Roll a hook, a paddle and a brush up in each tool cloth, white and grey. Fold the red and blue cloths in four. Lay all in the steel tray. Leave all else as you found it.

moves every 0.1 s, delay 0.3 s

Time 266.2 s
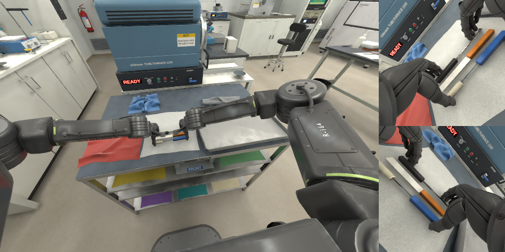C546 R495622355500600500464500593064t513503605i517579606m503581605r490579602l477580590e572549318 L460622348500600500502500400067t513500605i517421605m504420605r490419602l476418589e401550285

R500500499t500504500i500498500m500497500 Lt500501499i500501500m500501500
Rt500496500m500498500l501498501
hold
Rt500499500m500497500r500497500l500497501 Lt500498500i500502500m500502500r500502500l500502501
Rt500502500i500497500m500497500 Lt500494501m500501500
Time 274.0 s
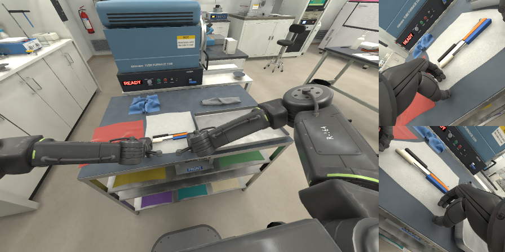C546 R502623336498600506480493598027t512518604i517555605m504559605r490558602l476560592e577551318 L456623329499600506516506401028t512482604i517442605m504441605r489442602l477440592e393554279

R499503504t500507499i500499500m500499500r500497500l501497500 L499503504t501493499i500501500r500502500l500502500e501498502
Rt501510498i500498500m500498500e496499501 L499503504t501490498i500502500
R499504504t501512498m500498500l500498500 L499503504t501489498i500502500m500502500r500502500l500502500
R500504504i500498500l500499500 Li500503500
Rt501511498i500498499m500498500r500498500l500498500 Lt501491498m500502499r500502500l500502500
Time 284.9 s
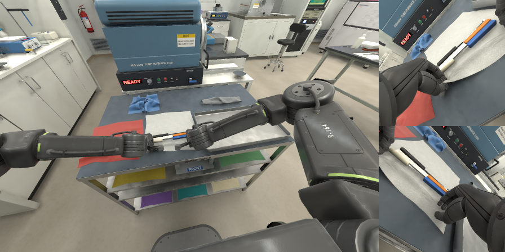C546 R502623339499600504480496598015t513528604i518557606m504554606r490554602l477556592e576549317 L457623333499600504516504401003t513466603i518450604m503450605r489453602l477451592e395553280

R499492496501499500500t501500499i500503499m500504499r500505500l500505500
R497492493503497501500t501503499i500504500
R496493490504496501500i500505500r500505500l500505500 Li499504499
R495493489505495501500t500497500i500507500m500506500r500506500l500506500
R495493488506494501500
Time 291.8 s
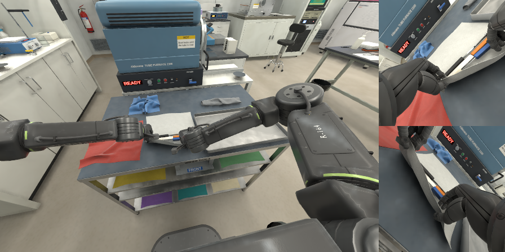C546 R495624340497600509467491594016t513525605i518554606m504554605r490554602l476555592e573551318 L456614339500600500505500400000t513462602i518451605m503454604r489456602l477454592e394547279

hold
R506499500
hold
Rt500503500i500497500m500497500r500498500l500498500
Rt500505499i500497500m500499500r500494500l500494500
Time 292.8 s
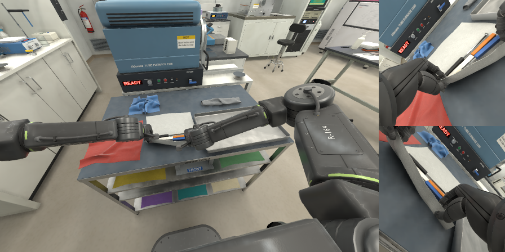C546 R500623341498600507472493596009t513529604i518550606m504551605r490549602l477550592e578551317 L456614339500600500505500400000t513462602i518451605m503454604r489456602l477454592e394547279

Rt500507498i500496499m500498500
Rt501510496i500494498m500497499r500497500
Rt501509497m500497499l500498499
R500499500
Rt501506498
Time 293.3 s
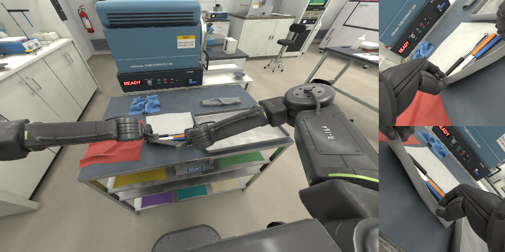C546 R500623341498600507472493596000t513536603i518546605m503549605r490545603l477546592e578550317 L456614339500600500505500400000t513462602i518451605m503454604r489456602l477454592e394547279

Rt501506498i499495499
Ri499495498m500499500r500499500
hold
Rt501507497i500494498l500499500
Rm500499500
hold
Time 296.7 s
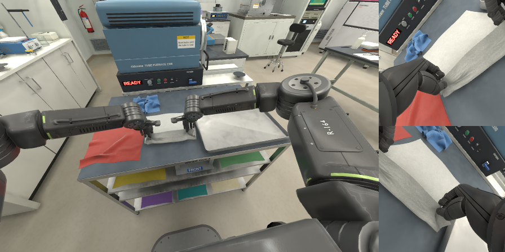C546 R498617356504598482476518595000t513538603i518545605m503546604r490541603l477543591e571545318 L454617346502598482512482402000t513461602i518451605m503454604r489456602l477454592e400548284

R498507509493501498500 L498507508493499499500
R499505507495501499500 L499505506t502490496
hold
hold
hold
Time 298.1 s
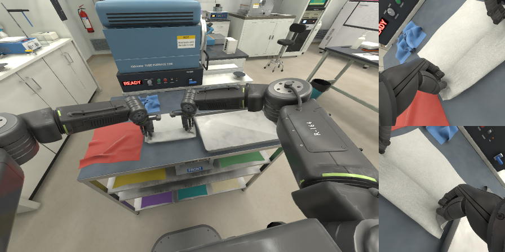C546 R497620361507595470478530593000t513538603i518545605m503546604r490542603l477543591e565549320 L453620350504595470513469406000t513461602i519450605m504454604r489457602l477455592e405550287

R499499503t500492500i500506500m500505500r500507500l500506500 L499499503i500495500r500494500l500495500
R499499503t500496500i500503500m500503500l500505500 L499499503m500496500l500496500
R500499503t500495500i500504500m500504500r500506500l500506500 L499499503t500504500i500496500m500496500r500495500l501495500
R500498504i500504500m500504500l500505500 L499498504i500496500m500496500
R500498505 L498498505l500497500
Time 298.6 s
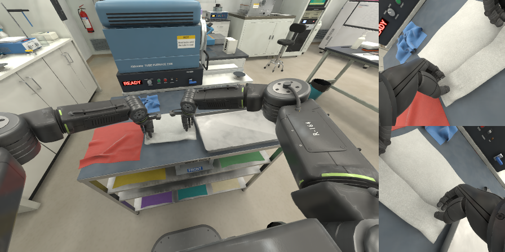C546 R497620362507595470478530593011t513528604i518551605m503551605r490550602l477552592e564549320 L453620351504595470513469406012t513473604i517448605m503448605r489449602l476447592e405551288

R499498507t500498500i500502500m500502500r500502500l500502500 L498498507t500502500i500498500r500498500l500498500
R499498508 L497498509
R499498509t500498500i500501500m500501500r500502500l500502500 L498498509500500500500t500502500i500499500m500499500l500499500
R500498509 L497498510r500499500
R500498508l500501500 L498498508
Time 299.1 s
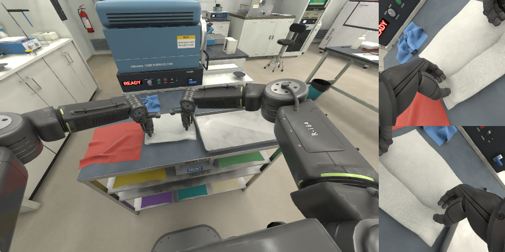C546 R496620364507595470478530593023t513522604i518557605m503557605r490557602l477559592e563549320 L453620353504595470513469406023t513478604i518443605m503443606r489443602l477441592e406551288

R500499505500500500500
hold
hold
R500499499
hold
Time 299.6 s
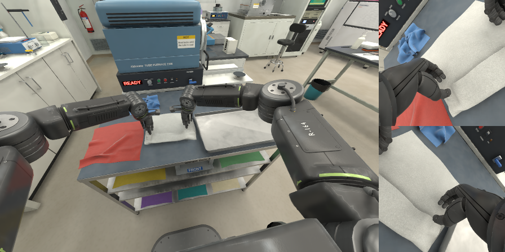C546 R496619368507595470478531593026t512520604i518558605m503558605r490559602l477561592e561550320 L452619357505595469513469406026t513480604i518442605m503442606r489441602l477440592e408551289

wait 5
R500494507504501501500t500496500i500504500m500504500r500503500l500503500 L499495509504500501500t500504500i500496500m500496500r500497500l500496500
R499490516508502502500t500497500 L497491519508499501500t500503500i500497500m500497500l500497500
R498486523511503502500t500494500i500507500m500507500r500506500l500506500 L496487528511499502500t500506500i500494500m500494500r500494500l500493500
R497487527512503503500t500498500i500502500m500502500r500502500l500503500 L495486531512498502500t500502500i500498500m500498500r500498500l500498500
R496491528511502502500t500496500i500504500m500504500r500504500l500504500 L495491532511499502500t500504500i500496500m500496500r500496500l500496500
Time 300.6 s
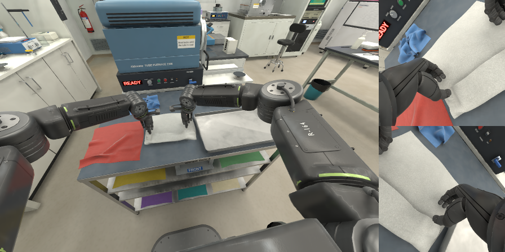C546 R496619369506596471479529593029t512518604i518560605m503560605r490561602l477562592e561550320 L451619359504596471514471405030t513482604i518440605m503440606r489439602l477438592e408552290

R496497528509501502500i500502500m500502500 L495497531510499501500t500502500i500498500m500498500r500498500l500499500
R496502528508501502500t500497500i500503500m500503500r500503500l500503500 L496502531508500501500t500503500i500497500m500497500r500497500l500497500
R496505528507500501500t500497500 L496505531508500501500
R496506529507500501500r500502500 L496505531507500501500t500503500i500498500m500498499r500498500l500498500
R496506528507500501500t500498500i500502500m500502500l500502500 L495506530507500501500i500498500r500498500l500498500
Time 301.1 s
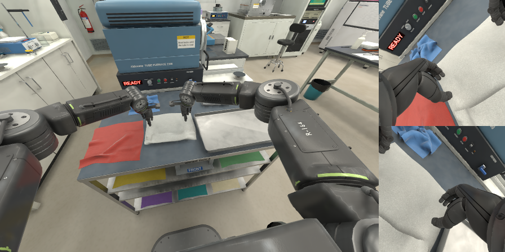C546 R494616380503599484481516597040t512513604i518566605m503566605r490566602l477568592e559550321 L449616371503599484515484402039t512486604i518435605m503434606r489434602l477433592e412552292

R496506528507500502500 L495506530507500501500m500498500
R496505527507500502500 L495505528507500501500
R497504519506500501500 L497504520
R499502511 L498502511504499501500
hold
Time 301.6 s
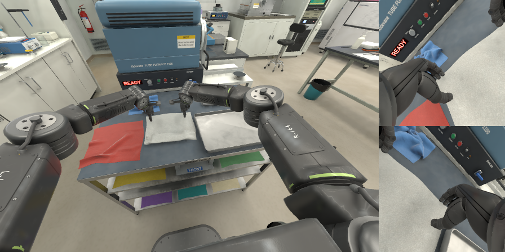C546 R493618390502600492480508598045t512511604i518568605m503568605r490569602l476571592e552554321 L448618382502600492515492402045t512489604i518432605m503432605r489431602l477429592e419556295

L500499500
hold
hold
R501503499 L500503500
R501507499 L500507500
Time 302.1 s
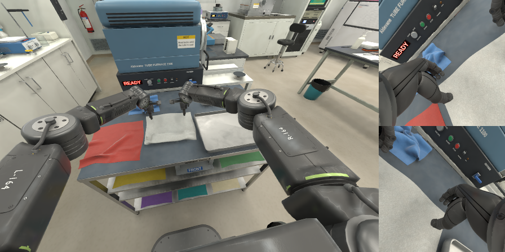C546 R492619396501600497480503598046t512510604i518569605m503569605r490569602l476571592e548557321 L447619388501600497516497401046t512489604i518432605m503431605r489431602l477429592e424559297

R501511499 L500511501501499500500
R502512499 L500512501
R502510499501500500500 L500511500
R501508499 L500509499
R501507498 L500507499
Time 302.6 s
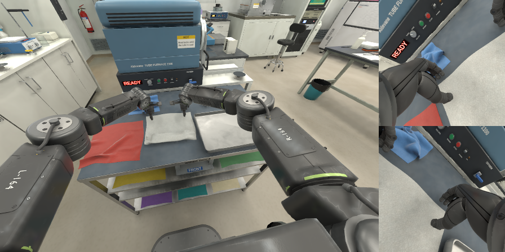C546 R492621396501600497480503598046t512510604i518569605m503569605r490569602l476571592e548558321 L447621389501600497517497401046t512490604i518432605m503431605r489431602l477429592e425560297

R500506498 L500505499
L500503498
hold
hold
Rm501499500
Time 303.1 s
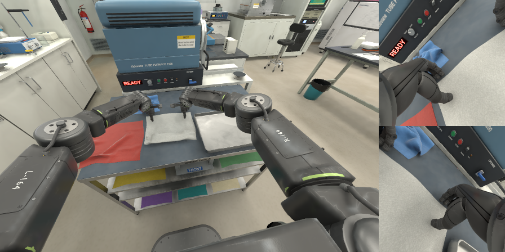C546 R492624396501600498480502598046t512510604i518569605m503569605r490569602l476571592e547560321 L447624389501600498517498402045t512490604i518432605m503432605r489431602l477429592e426562297

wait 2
R500501498t501502500i500499500r500499500l501498500 Lt500497500i500501500r500502500l500502500
R500501497t501508500i500496500m500499500r500497500l501496500 L500502497t501492500i500504500m500502500r500503500l500504500
R501501496499500500500t501513499i500493500m500497500 L501502496t501486499i500507500m500503500
R501501495t501512499r500496500l500496500 L501502495t501488498i500508499m500504499r500504500l500503500
Rt501513497i500489499m500494499 L501502494498500500500t501487497i500511499m500506499
R501501495t500508498r500496500l500496500 L501502494t500493499m500505500r500504500l500503500
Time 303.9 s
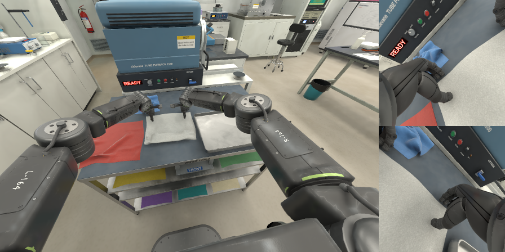C546 R492625396501600498480502598043t513513604i518569605m504569605r490568602l477569592e547560321 L447624389501600498517498402043t513487604i518432605m503431605r489433602l477431592e426562297

R501501495t500508498i499488499m500494500r500494500l500494500 L501502494t500493499i500511499m500505500r500505500l500506500
R501501495499500500500t500503499r500494500l500494500 L501502494t500497500m500504500r500506500l500507500
R501501495t500505499i500492499m500495500r500495500l500495500 L501502494t500494498i499511498m500505499r500506500l500506500
R501501495t500502500i500494499r500495500l500496500 L500502494t500499500i499508499m500503500r500505500l500504500
R501501495t500505499i500493498m500496499l500496500 L500502494t500496499i500508499m500504500l500503500
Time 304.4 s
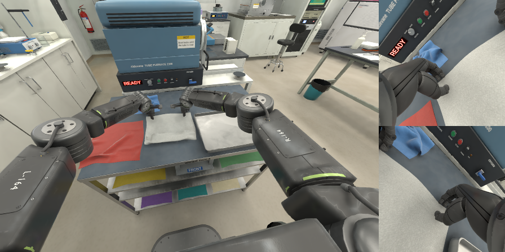C546 R493625395500600498481502598019t514529602i518560605m504562604r490561603l477563592e548560321 L447624388501600498517498402020t514470602i518438605m503438604r489439602l477437592e425562297

R501501495t500501500i500495499m500497500r500497500 L501501494499500500500t500495498i500507499m500504500r500503500l499503500
R501500495499500499500t500505499i500494499m500497500r500497500l500497500 Lt500494498i500506499m500505500
R501500495t500505499m500496500 L501501494i500504499m500505499r500503500l500503500
R501500495t500505499i500497500r500498500l500498500 Lt500497499i500503499m500505499l500503500
R501500496499500500500t500504499i500497500m500496500r500498500l500498500 L501501495499500500500t499513505i500495502m500498501r500499500l500499500
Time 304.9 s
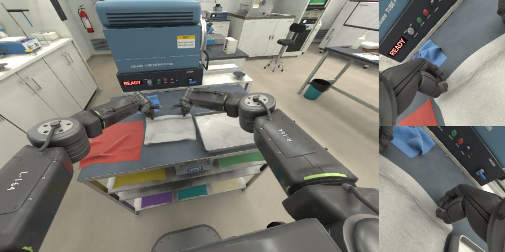C546 R493625394500600497481503598007t514534601i517552603m504557604r490555603l477556592e550560321 L447625387501600497517497402009t514466601i517447604m503442604r489445602l477443592e423562296

R501500496t499487504i500505502m500500501r500502500l500502500 L500501496t499507503i500497501m500498501r500501500l500501500
Ri500506502 Lt500498500i500501500m500501500
Ri500506502 Lt501490497i500504500
Ri500505502 Lt501493498i500503500
Ri501506502 Lt499512503i500496501m500501501r500497500l500497500
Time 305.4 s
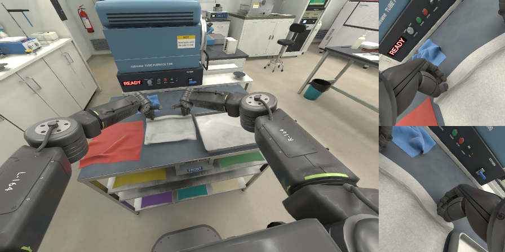C546 R493625393501600496481504598001t513537601i517550604m504552604r490552603l477553592e550559321 L448625386500600497517497402009t513469603i517450604m503444604r489448602l477446592e423561296

Li500495502
L500502498i500494502
Ri500507501
Lt500505501i501493501
Lm501501501
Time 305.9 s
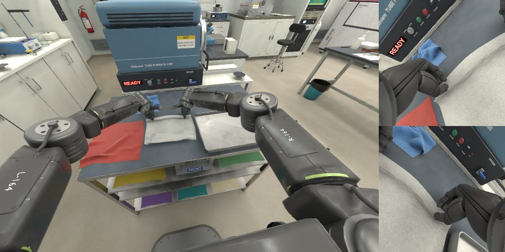C546 R493624393501600496481504598014t513526604i518552605m504554605r490554603l477556592e551559321 L447625386501600497517497402010t513470603i517449604m503446605r489447602l477445592e423562297

Ri500508501 Lt500506501i501492501
Ri501508502
Lt500505501i500494501
Rt500499500i501508502 Lt500505501i500497501
Lt500503501i500498501
Li500499501
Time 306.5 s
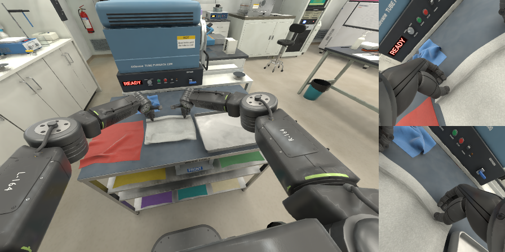C546 R493625393501600496481504598015t513526604i517552604m504554605r490554603l477556592e551559321 L447624386500600497517497402015t513473604i518446605m504446605r489446602l477444592e423561297

Ri500509502 Lm499499501
R500499501499500500500t500499500i500510502m500501500r500501500l500501500 L500500499498500500500m499497501r500499500l500499500
R500494501496500499500 L500495500495500499500
R500488502494500499500t500498500i501511501m500502500r500502500l500502500 L499489501493500499500t500503500i500498500m500496500r500498500l500498500
R500483502492500498500i500507501 L499483501492500498500t500501500
R499481500493500499500t500494500i500501499m500505500r500505500l500505500 L501481499493500498500t500502499i500497499m500497499r500496500l500496500
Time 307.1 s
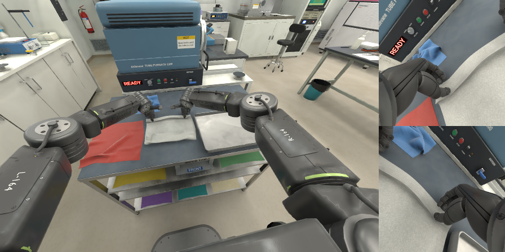C546 R493624393501600496481504598017t513525604i518554606m504554605r490554603l477556592e551559321 L447624386501600496517496402019t513477605i518444606m503447606r489446602l477444592e423561297

R500485496i500497499 L501486496t500502500m500496500r500496500l500495500
R501492494t500495501i500498499m500505501r500505500l500505500 L501492494t500502500r500496500
R501496493500500500500t500494500i500502499m500505500r500506500l500506500 L502496493500500500500t500505500i500495500m500494500r500494500l500494500
R502498493501500500500t500495500i500504500m500505500 L502498492i500496500m500496500r500496500l500496500
R502498493t500493500i500507500m500507500r500507499l500507500 L501498492t500508500i500492500m500492500r500492500l500493500
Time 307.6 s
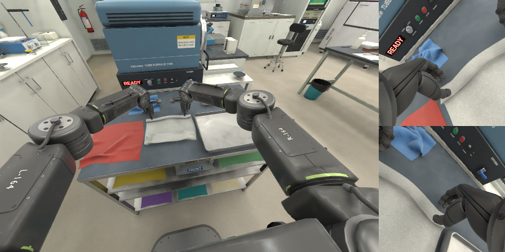C546 R493619392502599487481513597028t513520604i518561606m504559605r490560603l477561592e548557321 L447619386503599487517487402027t512480605i518441605m503441605r489441602l477439592e426560297

R501498492501500500500t500497500i500503500m500503500r500503499l500503499 L501498492501500501500t500503500i500498500m500498500r500498500l500498500
R502499492501500500500t500493500i500507500m500507500r500507500l500506499 L501498492502500501500t500507500i500494500m500494500r500494500l500494500
R502499492502500500500t500497500i500503500m500503500r500503500l500503500 L502499492t500503500i500497500m500498500r500498500l500497500
R502499492t500492500i500508500m500508500r500507500l501505500 L502499492t500508500i500492500m500492500r500492500l500495500
R501499493t500493500i500507500m500507500r500507500l501504500 L502499493501500500500t500508500i500492500m500492500r500492500l500495499
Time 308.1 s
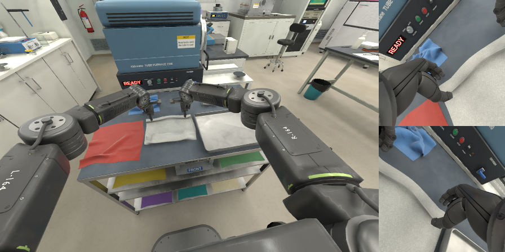C546 R493619390502599488481512597042t512512604i518567605m503567605r489567602l477569592e551556321 L448619383502599488517488402041t512487605i518434605m503434605r489433603l477432592e423558296

hold
Rl500503499 Ll500496499
hold
hold
R500502499502500501500t500502500i500498500m500498500r500498500l500499500 L500502499501500500500t500499500i500502500m500502500r500501500l500501500
